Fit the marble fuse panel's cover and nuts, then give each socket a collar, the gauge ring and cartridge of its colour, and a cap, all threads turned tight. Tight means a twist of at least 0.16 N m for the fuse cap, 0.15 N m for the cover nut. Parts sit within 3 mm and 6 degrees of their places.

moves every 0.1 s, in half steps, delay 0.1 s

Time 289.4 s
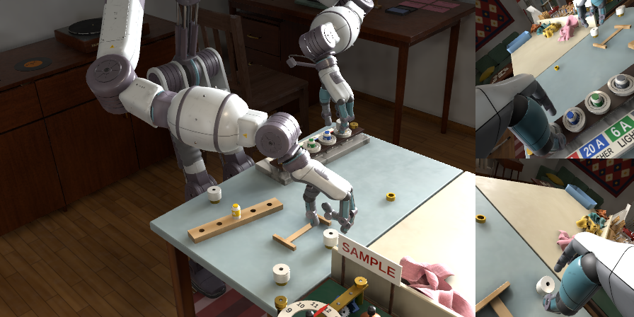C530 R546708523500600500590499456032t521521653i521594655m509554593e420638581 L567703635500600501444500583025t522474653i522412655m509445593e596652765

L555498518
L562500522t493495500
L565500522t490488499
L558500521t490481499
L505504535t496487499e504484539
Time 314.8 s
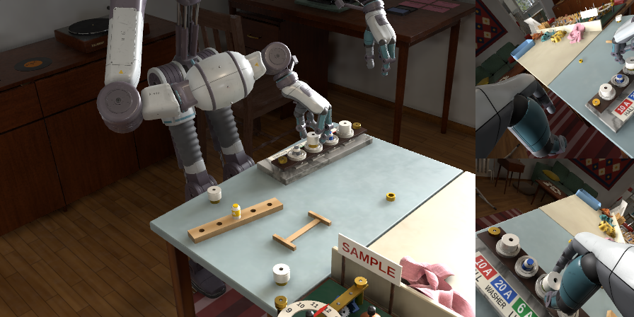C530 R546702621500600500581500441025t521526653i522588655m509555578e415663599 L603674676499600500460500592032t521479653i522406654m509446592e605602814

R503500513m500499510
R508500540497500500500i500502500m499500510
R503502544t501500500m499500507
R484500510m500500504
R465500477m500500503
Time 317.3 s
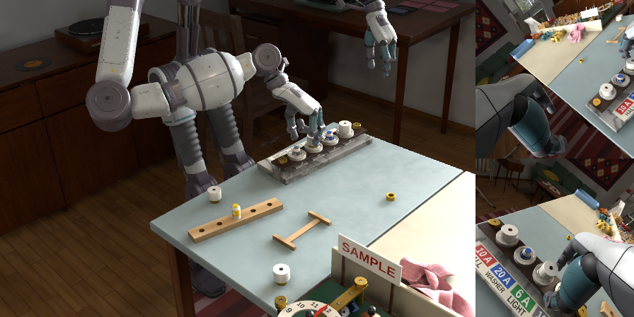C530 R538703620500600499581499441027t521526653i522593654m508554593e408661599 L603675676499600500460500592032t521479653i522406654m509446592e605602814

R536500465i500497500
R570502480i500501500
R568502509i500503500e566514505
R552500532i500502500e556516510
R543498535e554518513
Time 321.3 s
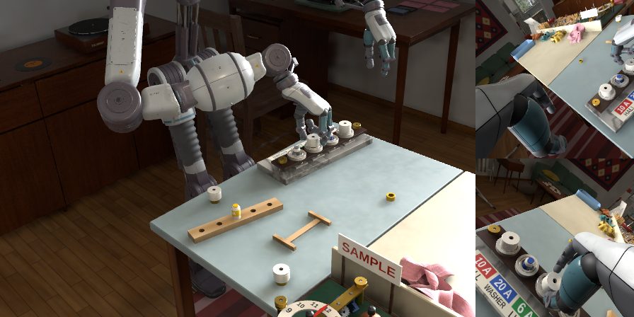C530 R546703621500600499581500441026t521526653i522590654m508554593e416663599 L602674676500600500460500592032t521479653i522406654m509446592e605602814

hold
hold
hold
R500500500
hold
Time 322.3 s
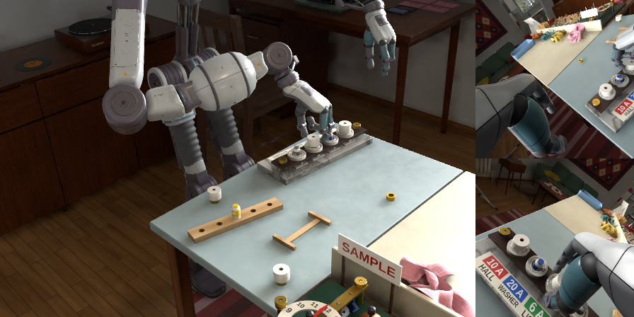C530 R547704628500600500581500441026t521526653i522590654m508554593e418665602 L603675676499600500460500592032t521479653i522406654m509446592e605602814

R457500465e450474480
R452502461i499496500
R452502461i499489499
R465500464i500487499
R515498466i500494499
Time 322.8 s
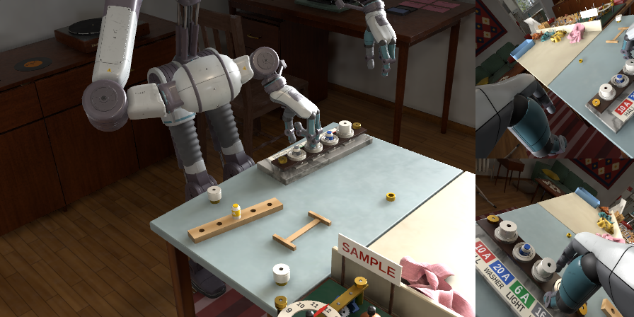C530 R536704619500600500581500441027t521526653i522591655m508554593e406660598 L603675675499600500460500592032t521479653i522406654m509446592e605602814

R564502472i500500501
R572502497i500502500e570514500
R555502521
R543500535
R544498541t507505500
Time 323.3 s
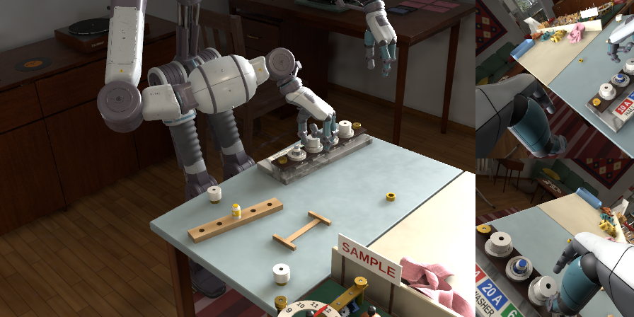C530 R549705617499600501581501441033t513519653i522590654m508554593e416661598 L603675675499600500460500592032t521479653i522406654m509446592e605602814

R548498542t512512500
R539500537t511518500
R489502535t506515499e495506509
R438502529t500502500e446498500
R425500501t497497500e432488491
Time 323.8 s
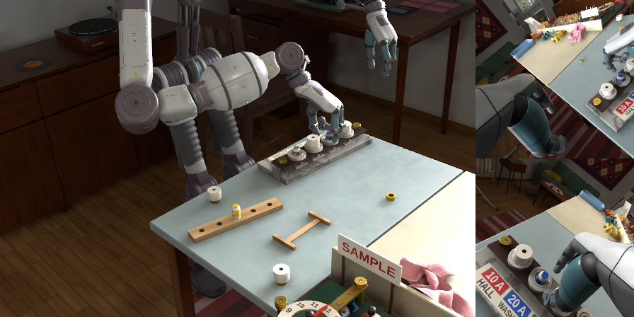C530 R553705627500600500581500441021t525530653i522590654m508554593e425666602 L604675676499600500460500592032t521479653i522406654m509446592e605602814

R442500476
R455500463
R456502462
R453502462i499488499
R462500464i500486499
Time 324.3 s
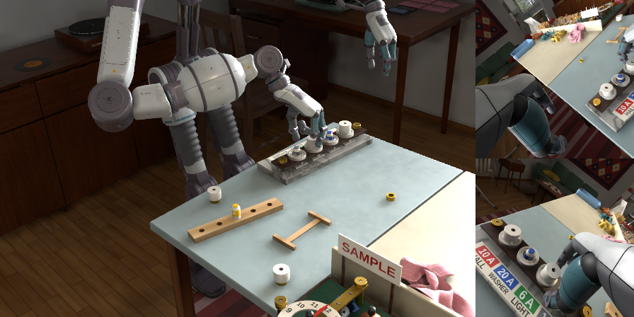C530 R539705621500600500581500441029t522526653i522597655m508554593e409662599 L603675676499600500460500592032t521479653i522406654m509446592e605602814

R511498480
R558500501i500499500e561512501
R563502518i500502500
R539500524499494502500i500503500
R513500519500468500500
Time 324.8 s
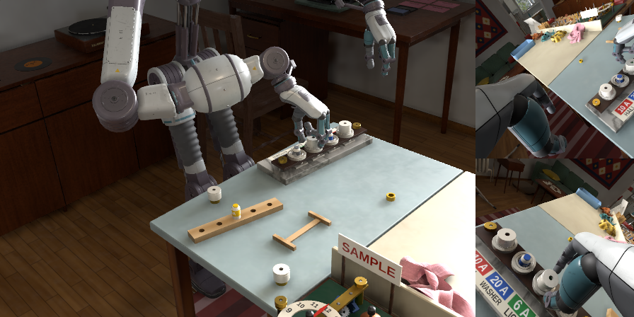C530 R545705620500600501581501441025t522526653i522589654m508554593e413661598 L603675676499600500460500592032t521479653i522406654m509446592e604602814

R499496507500440497500
R496498499501424498500
R500500497501426498500e484430446
R504500495501454498500
R503500497503484500500
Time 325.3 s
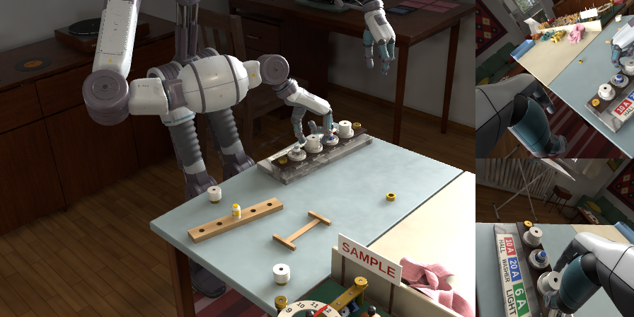C530 R546705621500600499600500492026t522526653i522590654m508554593e411650589 L602674676500600500460500592032t521479653i522406654m509446592e604602814

hold
hold
hold
hold
R500502500
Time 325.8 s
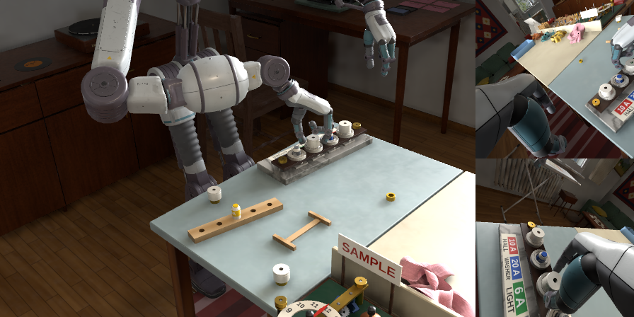C530 R546705621500600500600500495026t522526653i522590654m508554593e410648588 L603674676500600500460500592032t521479653i522406654m509446592e605602814

R497502500
R497500500
hold
hold
hold
Rt500503500i500499500
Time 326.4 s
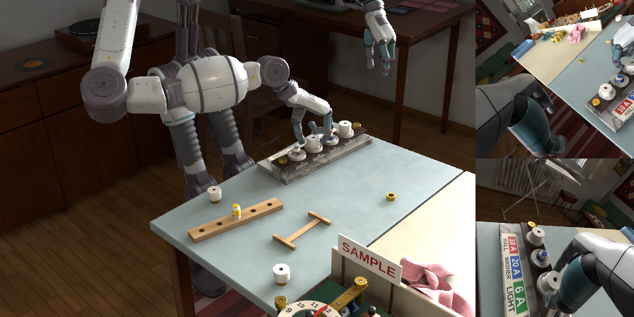C530 R546705621500600500600500495026t522526653i522590654m508554593e410648588 L603674676499600500460500592032t521479653i522406654m509446592e605602814

R503500500t500505500i500497500
hold
Rt500504500i500497500
Rt500499500i500497501
hold
Ri500496500
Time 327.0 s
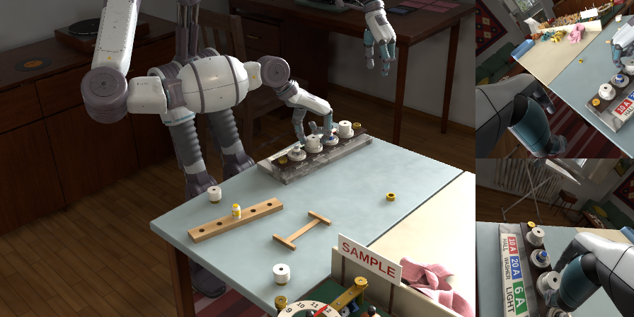C530 R546705621500600500600500495021t522529653i523586655m508554593e410648588 L603674676499600500460500592032t521479653i522406654m509446592e605602814

Ri501494500
Ri501494500
Rt500504499i500496499
Rt500513498i501488497m500500497
R499500502500502500500t502521495i503481494m500499496
R499500502500522500500t502523494i504478493
R499500502500544500500t502524494i504476492m500500496
R499500502500554500500t503525493i504474491m500500496
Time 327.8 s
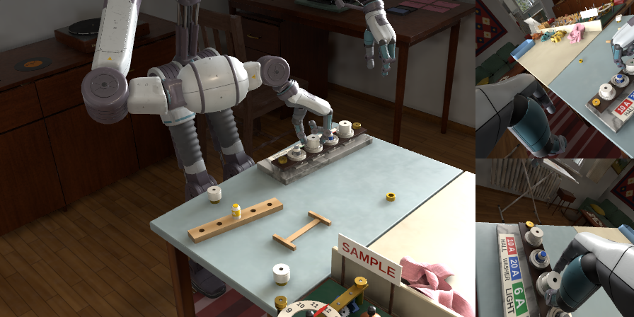C530 R546705621500600500599500488017t521531653i523582655m508553590e410650589 L603674676499600500460500592032t521479653i522406654m509446592e605602814

R500500500500558500500t505525493m500500496
R498500499497558500500t508525494m500500496
R498498499497556500500t510525494i503475492m500500496e529544537
R498498499499542502500
R498500499499528502500t512525493i502476492m500500496
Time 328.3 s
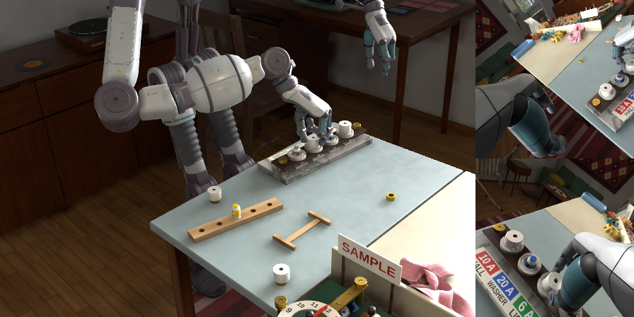C530 R546705621501600501581500442016t515532652i525581655m509554583e415662599 L603674676499600500460500592032t521479653i522406654m509446592e605602814

R500500500500488500500
hold
Rt513526493m500502499
hold
hold
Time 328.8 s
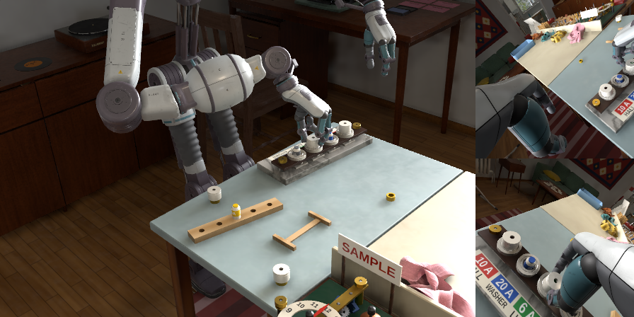C530 R546705621500600501581500441016t518531653i523581654m509554579e415663599 L603674676499600500460500592032t521479653i522406654m509446592e605602814

R499500502498514499500
R499500502498526499500
R500500500500498500500
hold
Rt513526493
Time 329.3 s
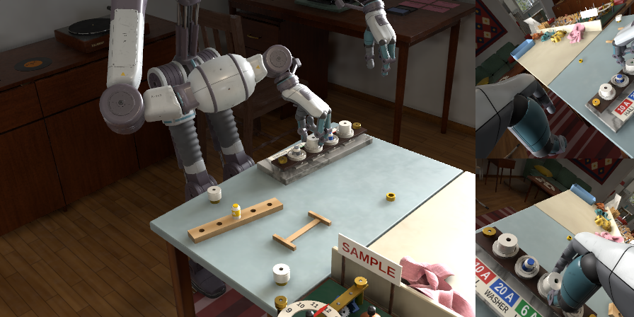C530 R546705621501600501578500438017t517531653i523581654m509556579e415664601 L603675676499600500460500592032t521479653i522406654m509446592e605602814

hold
R500500500
Rt510523494i503480494
Rt504510498i501492498
R500498500t500499500i500501500
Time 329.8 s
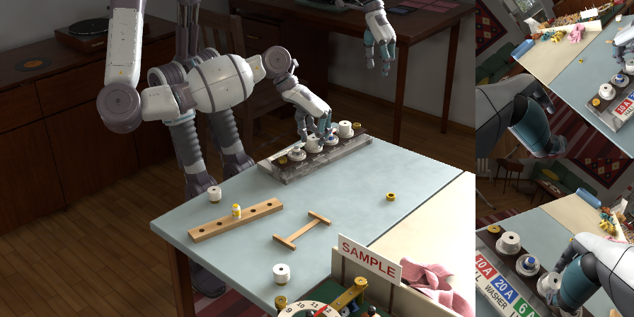C530 R546705621501600501580500440017t518531653i523581654m509556579e415663600 L603674676499600500460500592032t521479653i522406654m509446592e605602814

R500492500
R500484500
R495472496t501500500i500500499
R486464491t500498500i499501500
R464470478500498500500t501495500i499507500m500499503e465470477
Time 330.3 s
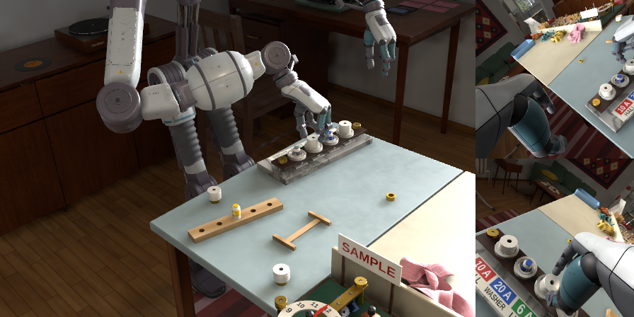C530 R546700621501600501580500439020t518529653i523583654m509556579e415663599 L603674676499600500460500592032t521479653i522406654m509446592e605602814

R439482461t502492500i499510500m500499507e432458473
R421496449500496500500t502494500i499509500m500498509e406450476
R413506445500492500500t502497500m500499509e394442481
R412510444500492500500m500500507e393436485
R413510442500492500500e396430488
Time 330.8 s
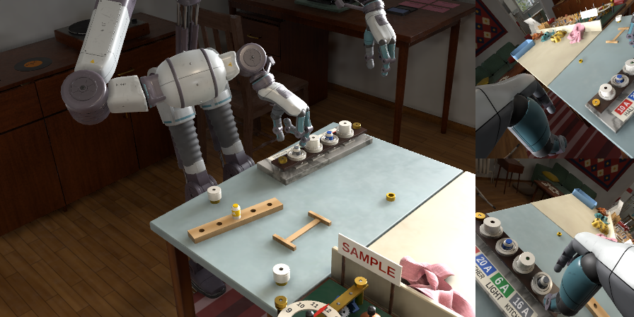C530 R527698609501600500582500443031t521522653i522593655m509554589e396652593 L603674676499600500460500592032t521479653i522406654m509446592e605602814

R413512445502492501500e401424492
R413512445502492501500e406420496
R413508442500494500500m500500501e410414499
R412512444500494500500e418412503
R413510445500492500500
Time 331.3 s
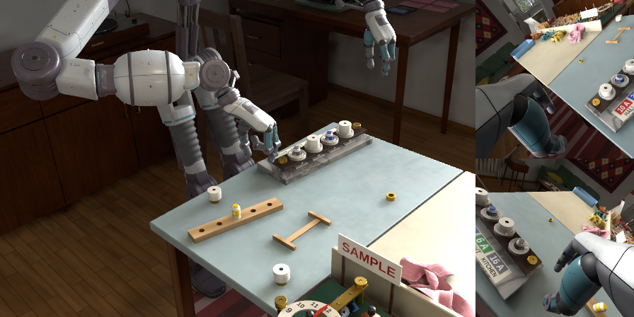C530 R504701594500600500586500449032t521522653i522594655m509554592e369631592 L603674676499600500460500592032t521479653i522406654m509446592e605602814

R413512445500492500500
R413512445500492500500
R416510445500494500500
R430514453500496500500
R445518463
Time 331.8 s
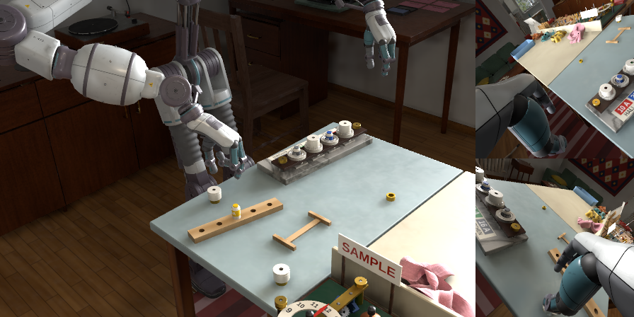C530 R481704579501600500589499455032t521522653i522594655m509554593e352607594 L603674676499600500460500592032t521479653i522406654m509446592e605602814

R465522479
R485520490
R497514497
hold
hold
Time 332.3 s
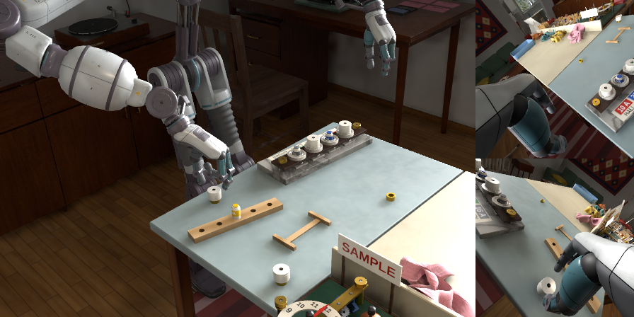C530 R475708575501600500589499455032t521522653i522594655m509554593e349602595 L603674676499600500460500592032t521479653i522406654m509446592e605602814

hold
hold
hold
R502498501
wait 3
R498514499500500503500
R497528497500498503500
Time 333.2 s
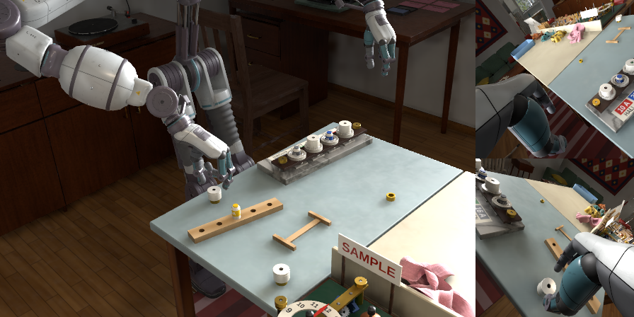C530 R475708575501600500589499455032t521522653i522594655m509554593e349602595 L603674676499600500460500592032t521479653i522406654m509446592e605602814

R498534499
R498528499
R498520499
R500512500
R502506501
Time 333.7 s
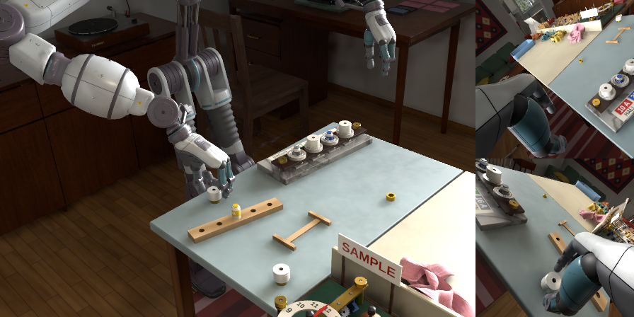C530 R474715575499600500590501456032t521522653i522594655m509554593e350607595 L603674676499600500460500592032t521479653i522406654m509446592e605602814

hold
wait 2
Rt500503500i500497500
Rt500505500i500495500
hold
Rt500504500i500495500
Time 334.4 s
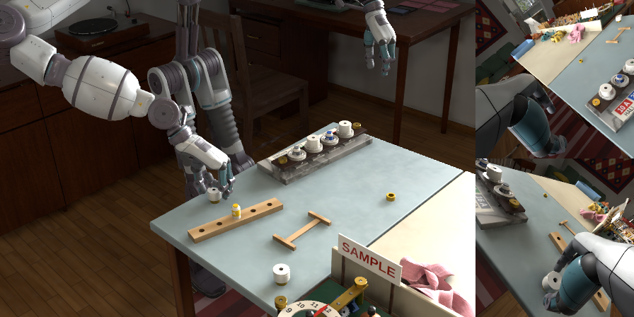C530 R475716575499600500590501456029t521524653i522592655m509554593e350607595 L603674676499600500460500592032t521479653i522406654m509446592e605602814

Rt500503500i500495500
Rt500503500
Rt500503500i501495500
Rt500504500i501495500
Rt500504500i501495500
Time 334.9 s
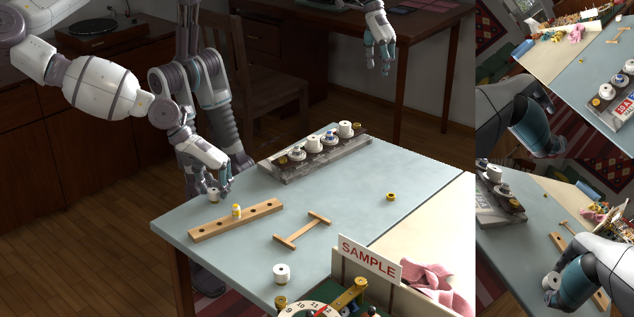C530 R475716575499600500590501456021t521529653i522585655m509554593e350607595 L603674676499600500460500592032t521479653i522406654m509446592e605602814

Rt500501500i500498500
Rt501507499i501493498m500500498
Rt501512498i501488497m500499496
Rt501514497i501487497
Rt501515497i502486497m500500496
R500494500m500500496
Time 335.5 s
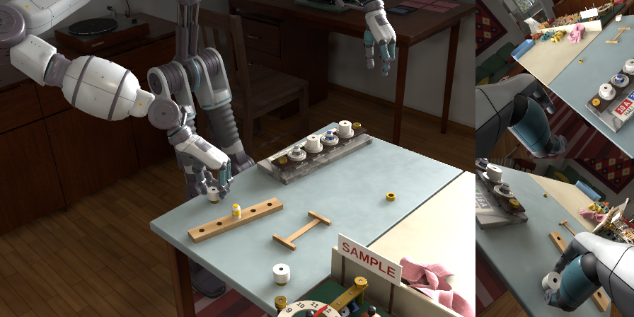C530 R475716575499600500590501456017t521531653i523582655m509553589e350607595 L603674676499600500460500592032t521479653i522406654m509446592e605602814

R503482503m500500496
R517470511i502486496m500500496
R538464523
R559464535500504500500m500500496
R577466547500508500500e537556489
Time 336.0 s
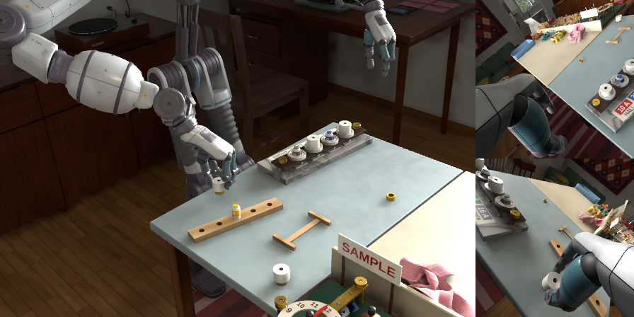C530 R480709578500600500590500456017t521531653i523582655m509554584e351607595 L603674676499600500460500592032t521479653i522406654m509446592e605602814

R588470553500508500500m500500497e553570486
R590470555499508502500m500501498
R590468555500510500500
R590468555500510500500
R588470556500508500500m500501499
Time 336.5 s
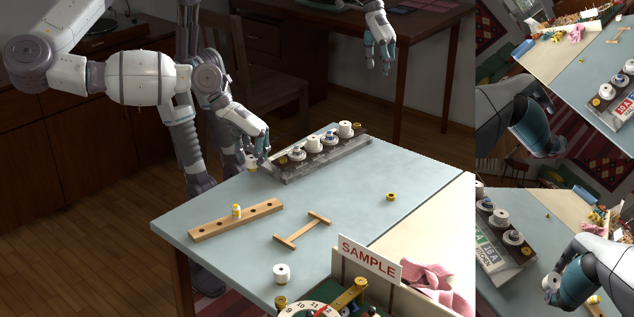C530 R503701593499600500585501448017t521531653i523582655m509555580e365626592 L603674676499600500460500592032t521479653i522406654m509446592e605602814

R590468555498508499500e596576496
R588470553500510500500e602570498
R585472551500508500500e604566502
R574480545499506502500e593554506
R556494535e572540507
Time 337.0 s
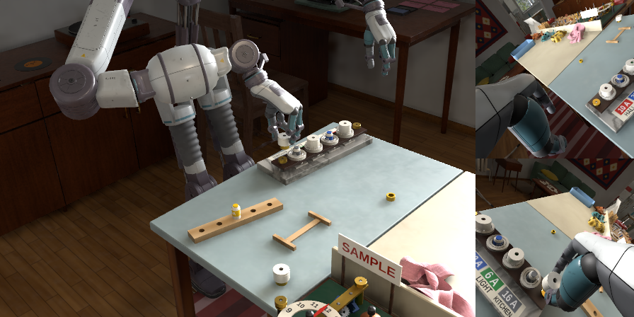C530 R526693607500600500581501442018t521531653i523582655m509555579e390646591 L603674676499600500460500592032t521479653i522406654m509446592e605602814

R535502523e543524507
R514514511e516514505
R504510501
R500504500500500497500
R500500500
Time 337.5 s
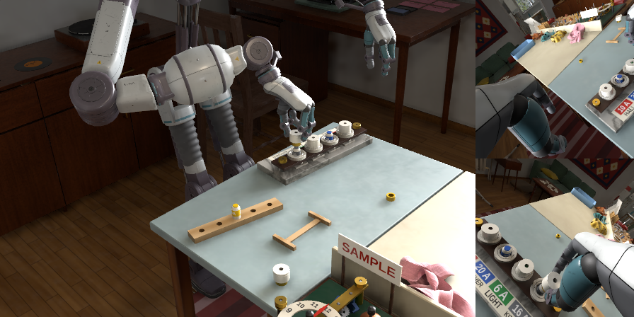C530 R533695611499600500581501441018t521531653i523582655m509555579e402653593 L603674676499600500460500592032t521479653i522406654m509446592e605602814

hold
hold
R500502500
R498508499
R498510499
R500510500
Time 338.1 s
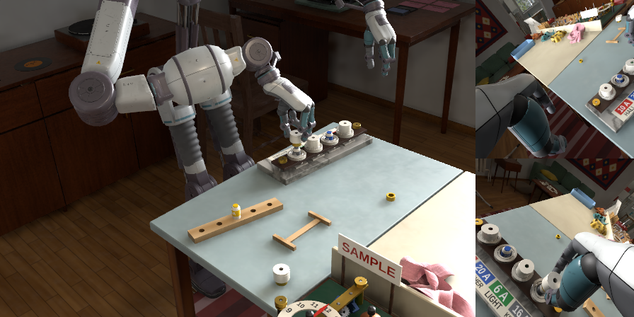C530 R533695611500600500581500441018t521531653i523582655m509555579e401653593 L603674676499600500460500592032t521479653i522406654m509446592e605602814

R502510501t502515497
R500512500
R500512500
R500512500
R500510500
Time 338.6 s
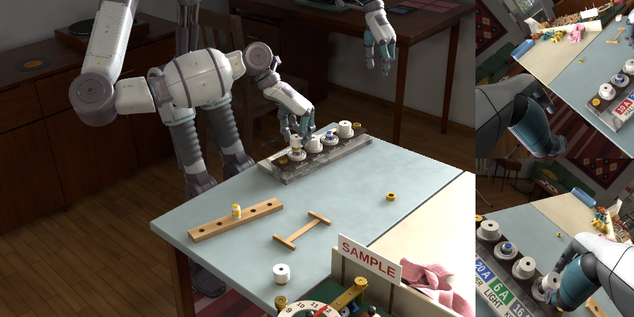C530 R533698611500600500581500441018t522531653i523582655m509555579e400654594 L603674676499600500460500592032t521479653i522406654m509446592e605602814

R500510500
R500510500
R500512500
R500510500
R500510500
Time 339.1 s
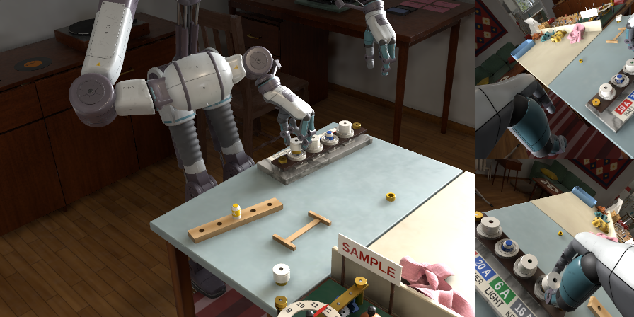C530 R533701611500600500581500441018t522531653i523582655m509555579e400655595 L603674676499600500460500592032t521479653i522406654m509446592e605602814

R500508500
hold
R500500500
hold
hold
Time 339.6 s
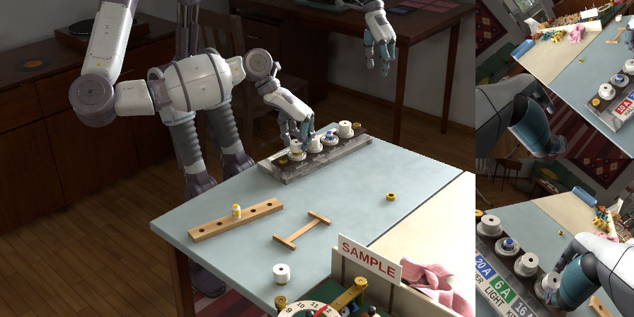C530 R533702611500600500581500441018t522531653i523582655m509555579e400655596 L603674676499600500460500592032t521479653i522406654m509446592e605602814

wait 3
Rt501508499i501493499
Rt501500500i500499500
Rt500499500i500501500
hold
Rt500499500i500501500
hold
Rt500495500i499505500m500500501
Ri499507500m500499506
Rt500497500i499505500m500500507
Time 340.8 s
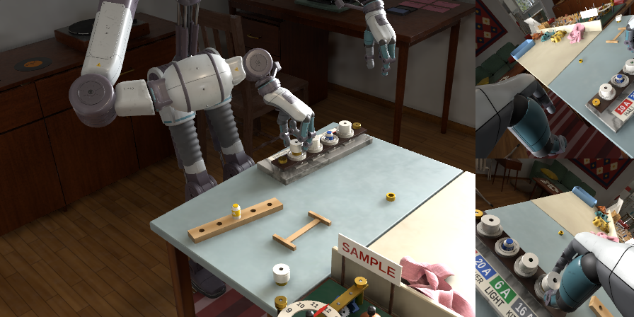C530 R533702611500600500581500441022t522528654i523585655m509555579e400655596 L603674676499600500460500592032t521479653i522406654m509446592e605602814

Rt499500500m500500507
Rt500501500m500500507
Rm500499506
R503500518
R509500546m500500503
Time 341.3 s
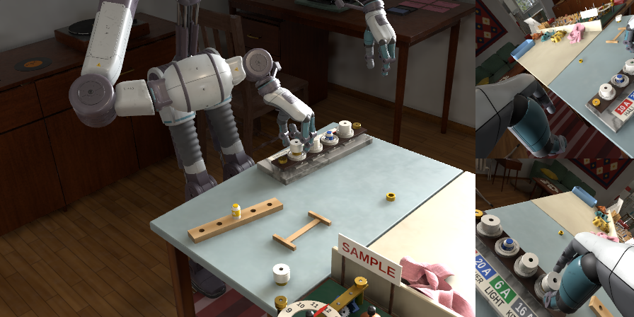C530 R533702611500600500581500441027t522525654i522590655m509554590e400655596 L603674676499600500460500592032t521479653i522406654m509446592e605602814

R502502542
R482500503
R463500473
R452500461
R448502460i499492499
